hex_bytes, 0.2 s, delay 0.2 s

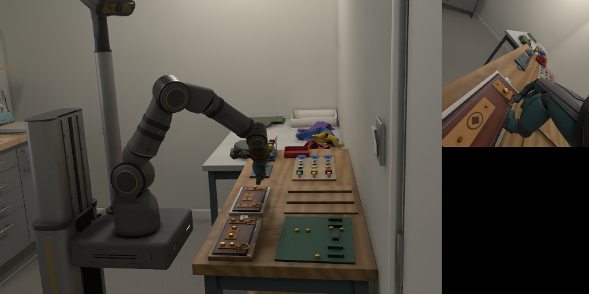R 101 494 1620, 0 100 0, 21 -1 98, 9, tips 15 24 91, 14 55 91, 6 36 61. Base. Camera 546, -1 22 98, 100 6 0

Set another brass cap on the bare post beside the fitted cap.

6DD5E77F780D810872E09800800800800800800800800800800800800
